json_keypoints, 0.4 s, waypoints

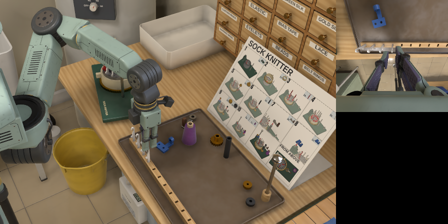R 546 -46 119, 1 0 -100, 3 -100 0, 17. Base. Camera 195 -811 1016, 35 64 -68, 88 -47 2
{"arm": {"points": [545.1, -46.4, 238.7, 545.2, -27.8, 118.8, 546.4, -64.8, 118.7]}, "base": [0.0, 0.0, 0.000]}

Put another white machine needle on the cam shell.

{"arm": {"points": [545.3, -46.6, 209.1, 545.4, -28.1, 89.1, 546.5, -65.0, 89.1]}}
